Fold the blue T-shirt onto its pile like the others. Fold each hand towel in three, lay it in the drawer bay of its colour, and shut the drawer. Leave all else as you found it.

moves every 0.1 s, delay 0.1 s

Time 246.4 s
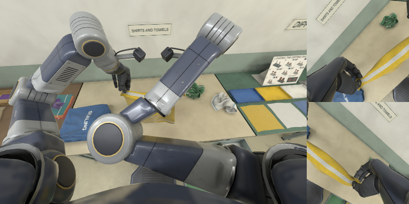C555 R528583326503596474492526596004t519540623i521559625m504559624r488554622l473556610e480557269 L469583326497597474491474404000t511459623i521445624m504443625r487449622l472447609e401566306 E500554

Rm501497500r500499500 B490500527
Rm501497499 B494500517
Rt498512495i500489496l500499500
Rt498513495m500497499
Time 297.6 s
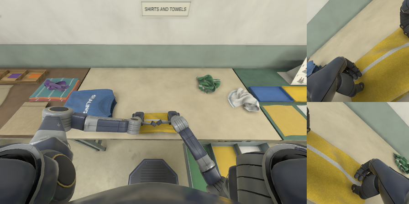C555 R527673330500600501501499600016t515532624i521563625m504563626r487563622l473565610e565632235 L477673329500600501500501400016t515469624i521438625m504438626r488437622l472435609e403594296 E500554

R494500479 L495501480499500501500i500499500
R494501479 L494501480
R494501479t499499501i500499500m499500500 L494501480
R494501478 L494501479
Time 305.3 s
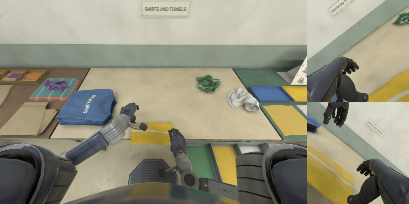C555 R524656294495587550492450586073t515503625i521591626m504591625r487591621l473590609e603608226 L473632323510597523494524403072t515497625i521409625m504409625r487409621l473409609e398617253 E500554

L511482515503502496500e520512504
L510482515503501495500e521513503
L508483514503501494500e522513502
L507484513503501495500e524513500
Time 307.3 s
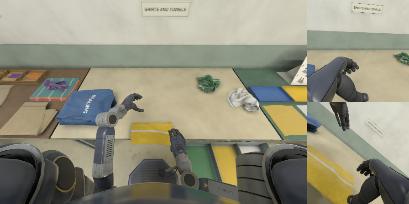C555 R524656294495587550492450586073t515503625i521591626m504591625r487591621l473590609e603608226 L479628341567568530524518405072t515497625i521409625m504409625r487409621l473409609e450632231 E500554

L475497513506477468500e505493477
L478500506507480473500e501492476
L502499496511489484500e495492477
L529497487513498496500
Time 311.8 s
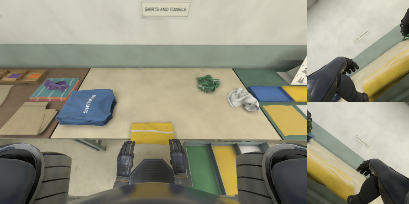C555 R524664283494562578495422562073t515503625i521591626m504591625r487591621l473590609e597615229 L468663281507560580494580440073t515497625i521409625m504409625r487409621l473409609e396613231 E500554

R500508491509500500500 L503509496507500499500
R500504496 L501504498504500500500
R500501499501500500500
L500500500
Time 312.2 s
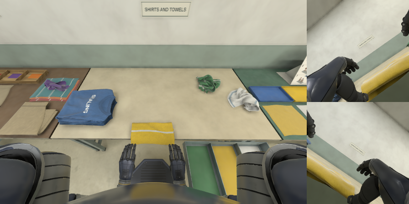C555 R523667279493550586496413550073t515503625i521591626m504591625r487591621l473590609e591620230 L469666280508549587495587451073t515497625i521409625m504409625r487409621l473409609e402618231 E500554

hold
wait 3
R500501500 L499500500
hold
hold
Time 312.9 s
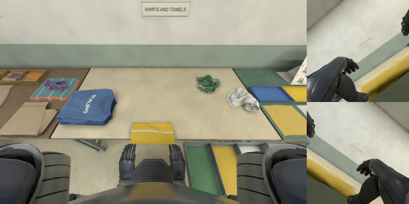C555 R524667279493550586496413550073t515503625i521591626m504591625r487591621l473590609e591620230 L469666280508550586495587450073t515497625i521409625m504409625r487409621l473409609e402618231 E500554

hold
R500505502t500495500i500505500m500505500r500505500l499507497 L500505502t500505500i500495500m500495500r500495500l499494498
R499510504 L500510504
R497514507501500500500 L500515507501501500500m500496500
R496517510501499500500 L500518510
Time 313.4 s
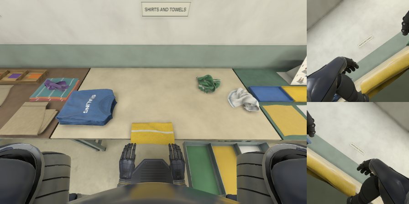C555 R523669280493550586496413550081t515499625i521595626m504594626r487595622l473593608e590621230 L469669281508550586495587451080t515501625i521405625m504406625r487405621l472405607e403619231 E500554

R495518512501498500500 L499519512501501500500
R496517514 L499517514501501500500
R497513517501499500500 L499514516501501500500e507506508
R498509519501499500500 L500510518501501499500
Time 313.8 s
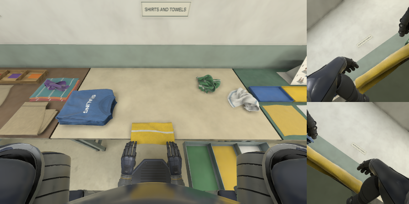C555 R521677285491548587495412548083t515498625i521595626m504595625r487596621l473594607e584624232 L469677286509548587494588452083t515502625i521404625m504404625r487404621l472404607e407622232 E500554

R499505521 L499505521
R499502522 L500502523
R500501521 L500501522
R501501520 L500501521
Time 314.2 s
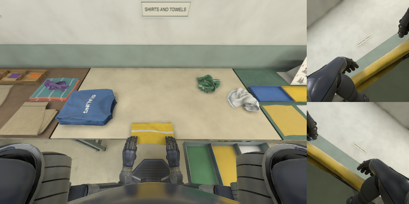C555 R521680295490547587495412547083t515498625i521595626m504595625r487596621l473594607e582625234 L469680296511547588495588453083t515502625i521404625m504404625r487404621l472404607e409623235 E500554

R500500517 L500500517
R500500513 L500499512e499500505
R500499507 L500499506
hold
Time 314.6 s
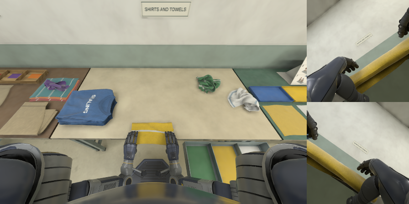C555 R521680303490548587495412547083t515498625i521595626m504595625r487596621l473594607e582626234 L469680303511547588495588453083t515502625i521404625m504404625r487404621l472404607e409624236 E500554

hold
hold
hold
R500499498t500503500i500497500m500496500r500495500l500495502 L500498497t500497500i500504500m500504500r500505500l500504502
R500498496t500511500i500489500m500488500r500488500l500487502 L500497495t500489500i500512500m500512500r500513500l501512502
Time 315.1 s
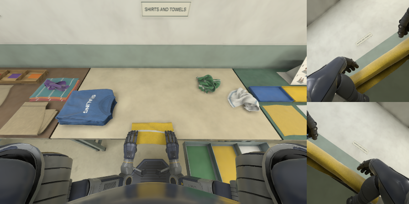C555 R521680303490548587495412547083t515498625i521595626m504595625r487596621l473594608e582626234 L469680304511547588495588453082t515502625i521405625m504404625r487404621l472405607e409624236 E500554

R500497495501499500500t500511500i500489500m500488500r500488500l500487501 L500497494500501501500i500512500m500512500r500513500
R499497495t500510500i500489500m500488500r500488500l500492499 L500497495t500490500i500511500m500512500r500513500
R499498495t500510500i500490500m500495500r500495500 L500497495t500490500i500505500m500505500r500505500l500505500
R500498496t500508500i500495500m500495500r500495500 L500497495501500500500t500492500i500505500m500505500r500505500l499505500
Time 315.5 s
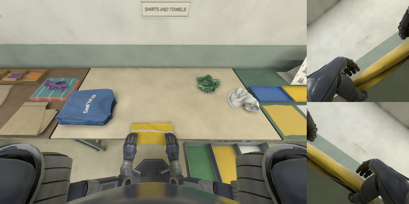C555 R520679301490547588494412546056t515510625i521581626m504581626r487581622l473579609e583625234 L469678302511547587493588453055t515490625i521419626m504419625r487420621l473417609e408623236 E500554

Rt500503500i500496500m500496500r500497500 Lt500498500i500504500m500504500
Rt500499500i500499500m500499500r500496500l500498500 Lt500502500i500501500m501500500r500503500l500502500
R500500499t500504499i500495499m500498499r500493500l500494500 L500500499t500496499i500503500m500501500r500505500l500505500
Rt500502500i500499500m500499500r500499500l500500501 Lt500497500i500501500m500501500r500500501l501500500
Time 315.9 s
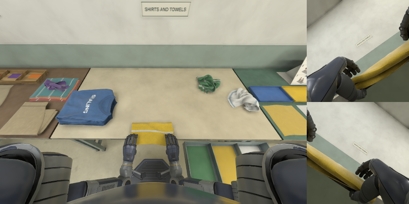C555 R521678301490547588494412546047t515515625i521576626m504577626r487576622l473578609e583625234 L469678301511547588493588454048t515486625i521423626m504422625r487424621l472422609e407623235 E500554

Ri500501500r500502500 Lt500495500i500504500m500502500r500504500l500504500
Rl500503500 Lt500499500i500500499m500501500r500498500l500497500
R501499499t500505500i500495500m500495500r500495500l500497500 L500499499t500495500i500505500m500505500r500506500l500505500
R501497497t500506500i500495500r500495500 L500497499t500495500r500505500l500506500
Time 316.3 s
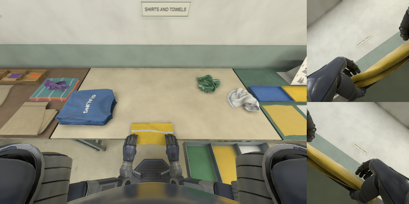C555 R521678300490547588494412546044t515517625i521576625m504576626r487576622l473578609e583625234 L469678300511547588493588454041t515481625i521425625m504424625r487426622l472423609e407623235 E500554

R501496495t500506500i500495500m500494500r500495500l500496500 L500496498500500499500t500495500m500505500r500505500l500505500
R501496494t500505500i500495500m500495500r500495500l500497500 L500496497t500495500i500505500m500505500r500506500l500505500
R501497496t500505500i500495500m500495500r500495500l500496500 L500497497t500495500i500506500m500505500l500505500
R500498498t500505500i500495500m500494500r500495500l500496500 Lt500495500i500506500m500505500r500506500l500505500
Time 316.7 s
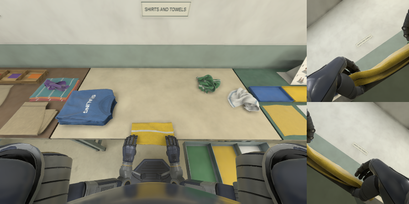C555 R521677298490547588494412547029t515525625i521568625m504568625r487568622l472573610e584625234 L469676300511547588494588454028t515475625i521432626m504431625r487434622l472431609e407622235 E500554

Rt500505500i500495500m500495500r500495500l500496500 Lt500495500i500506500m500505500r500506500l500505500
Rt500505500i500495500m500494500r500495500l500495500 Lt500495500i500506500m500505500r500506500l500505500
Rt500505500i500494500m500494500r500495500l500495500 Lt500495500i500506500m500505500r500506500l500505500
Rt500506500i500494500m500494500r500495500l500494500 Lt500495500i500506500m500505500r500506500l500505500
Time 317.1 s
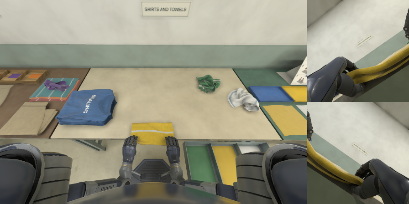C555 R521676298490547588494412546016t515531625i521562626m504561626r487562622l472567610e585624233 L469676299511547588494589454015t515469625i521439626m504437625r487441622l472438609e406622235 E500554

Rt500506500i500494500m500494500r500495500l500494500 Lt500494500i500506500m500505500r500506499l500505500
Rt500506499i500493499m500493499r500495500l500494500 Lt500494500i500507500m500505500r500507499l500505500
Rt500507499i500492499m500492498r500494500l500494500 Lt500493499i500508499m500506500r500507499l501505500
Rt500506499i500492499m500491498r500494500l500494500 Li500509498m500506499r500506499l501505500
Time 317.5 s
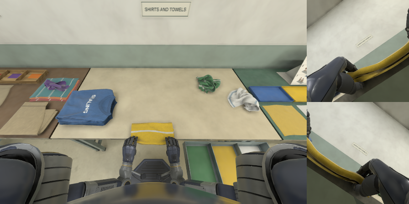C555 R521676298490547588494412546008t515535625i521558626m503557627r487556622l472560610e584624233 L469676300511546588494589454008t515466626i521443627m504442626r487447622l472444609e406622235 E500554

Rt500505499i500495499m501496498r500492499l500492500 Lt500496499i500505498m500507499r501506499l500505500
Rt501514496i499491497m501493497l501492500 Lm500507499r501502499l500504500
Rt502521493i499487495m501491496r501494499 L499501500499500500500m500505499
Rt502524491i499486494m501490495r501495498 Lt500487496i499509497m500504497r501504498
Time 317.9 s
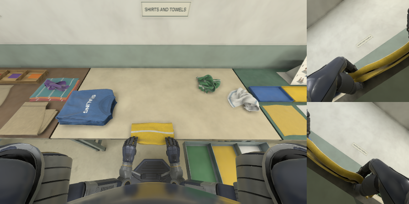C555 R521676298490546588494411546006t515535625i521556627m504556627r486551623l472550610e584624234 L469676300511546588494589454007t515467626i522445627m504446627r487449623l472450609e406622235 E500554

Lt501480493i499513496m500505496r501504498
Rr501495498 Lt502475491i498515495m501507496r501504498
Ri498486495
hold
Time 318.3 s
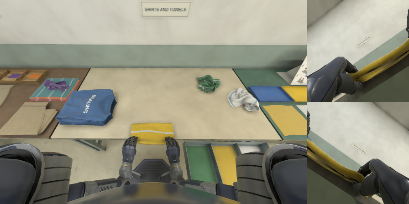C555 R521676298490546588494411546004t516537625i522556627m504556627r487551623l473549610e584624234 L469676300511546588494589454004t515465625i520446627m504446626r488450622l473451609e406622235 E500554

hold
Li500515494
hold
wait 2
R501496501497500499500 L500496500497500501500
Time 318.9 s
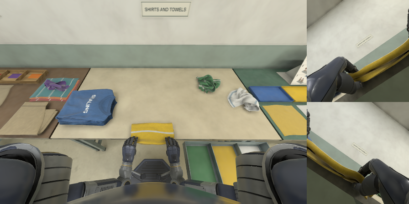C555 R521676298490546588494411546004t516537625i522556627m504556627r487551623l473549610e585624234 L469676300511546588494589454004t516465625i523446627m505446626r488450622l473451609e406622235 E500554

R501489503495501499500 L500488500495500501500
R501481505492501499500r501496498 L501480502492500501500
R501473507490500499500r501497499 L501474504490500501500e479483495
R500470508491500499500m500490496 L500471506491500501500e480482496
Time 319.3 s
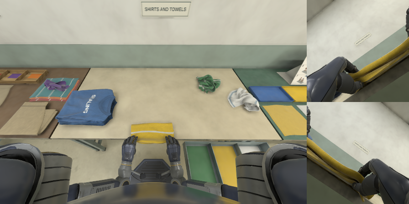C555 R521671299491553584493415553004t516537625i522556627m504556627r488547621l473549610e589621231 L469671300511553584493585447003t516464625i523447626m505446626r488452621l473451609e401618233 E500554

R500471509491500500500 L500471508491500501500e483484495
R500472510491500500500 L500472510491500501500e486486494
R501473512492500499500 L500474512492500501500e490488493
R501474514492500499500 L500474514492500501500e493490493
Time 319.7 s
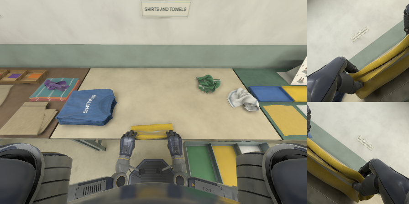C555 R521659303492565575492424565003t516537625i522555627m503555627r488545621l473549610e596615227 L469659303509565575492576435003t516464625i523447626m505446626r488452621l473451609e393611230 E500554

R500475514492500499500 L500474515492500501500e495492493
R500475514492500499500 L500474516492500501500e498495492
R500475515492500499500 L499475516492500501500e500498493
R499476517492500499500 L499476516492500501500e503501496
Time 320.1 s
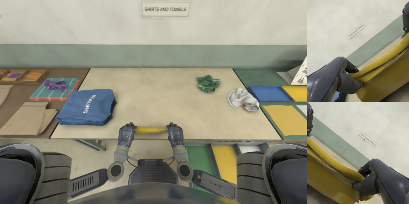C555 R521648310493575566491433574003t516537625i522555627m503554627r488545621l473549610e597613223 L469648310508575566491567426003t516464625i523447626m505446626r488452621l473451609e391608227 E500554

R499477519492500499500 L499476517492500502500e505505500
R500478520492500499500 L500477518492500502500e508510505
R501479518492500499500 L500480519492500501500e509513510
R501483514493500499500 L500484516493500501500
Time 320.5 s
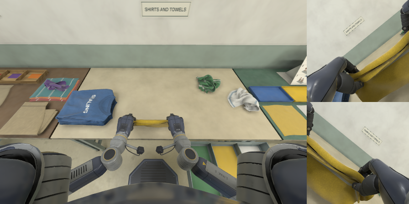C555 R521638318494582556490443582003t516537625i522555627m503554627r488545621l473549610e592617223 L469638318506583556489556418003t516464625i523447626m505446626r488452621l473451609e394610227 E500554

R500488510495500499500 L501489510495500501500
R500494505 L501494504
hold
Li497513495
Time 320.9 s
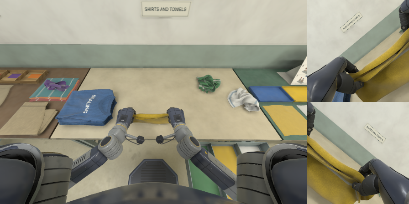C555 R521633322495587550490450586003t516537625i522555627m503554627r488545621l473549610e586622226 L469633322506587549489550414003t516464625i523447626m505446626r488452621l473451609e397615231 E500554

hold
hold
hold
hold
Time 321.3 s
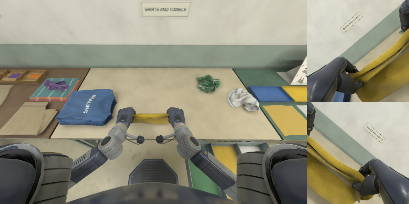C555 R521633322495587550490450586003t516537625i522555627m503554627r488545621l473549610e586622226 L469633322506587550489550414003t515464625i522447626m505447625r488452621l473451609e397615231 E500554

hold
hold
hold
hold
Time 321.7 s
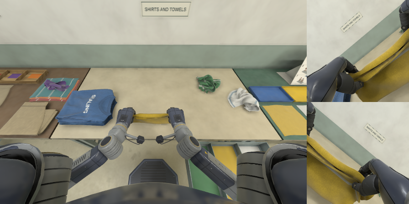C555 R521633322495587550490450586003t516537625i522555627m503554627r488545621l473549610e586622226 L469633322506587550489550414003t515464625i521447626m505447625r488452621l473451609e397615231 E500554

B500500498
B501500493
B503500486
B504500479
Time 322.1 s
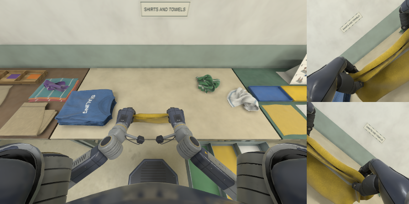C555 R521633322495587550490450586003t516537625i522555627m503554627r488545621l473549610e586622226 L469633322506587550489550414003t515464625i521447626m505447625r488452621l473451609e397615231 E500554

B504500473
B505500466
B507501460
B508501454
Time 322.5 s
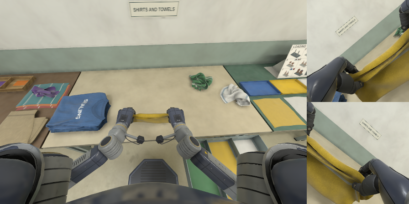C555 R521633322495587550490450586003t516537625i522555627m503554627r488545621l473549610e586622226 L469633322506587550489550414003t515464625i521447626m505447625r488452621l473451609e397615231 E500554

R500499500 B509500448
B509500443
B510500439
B511500434
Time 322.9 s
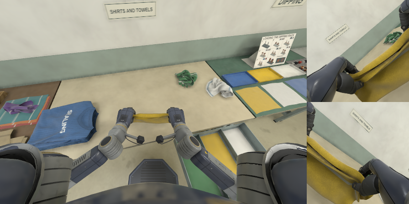C555 R521633322495587550490450586003t516537625i522555627m503554627r488545621l473549610e586622226 L469633322506587550489550414003t516464625i521446626m505447625r488452621l473451609e397615231 E500554

B512500430
B512500427
B513500424
B513500421
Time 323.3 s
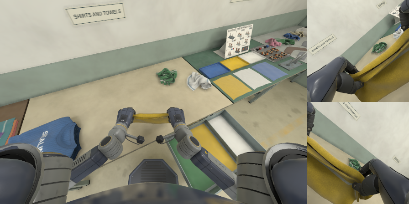C555 R521633322495587550490450586003t515537625i522555626m503554627r488545621l473549610e586622226 L469633322506587550489550414003t516464625i521446627m505447625r488452621l473451609e397615231 E500554

B513500419
B514500418
B514500418
B514500418
